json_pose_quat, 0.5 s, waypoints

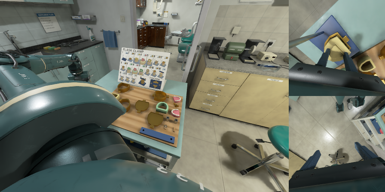R 384 -244 326, 0 0 -100, 0 100 0, 110. L 129 759 96, 1 0 -100, 94 -34 1, 44. Base. Head 50 40. Camera 83 66 515, 49 59 -65, 77 -64 0
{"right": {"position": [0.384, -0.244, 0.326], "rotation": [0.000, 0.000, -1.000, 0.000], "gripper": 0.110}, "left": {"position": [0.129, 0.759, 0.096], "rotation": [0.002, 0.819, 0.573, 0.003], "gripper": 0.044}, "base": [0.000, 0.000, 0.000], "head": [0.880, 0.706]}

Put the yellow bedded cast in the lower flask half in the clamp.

{"left": {"position": [0.129, 0.758, 0.084], "gripper": 0.036}}
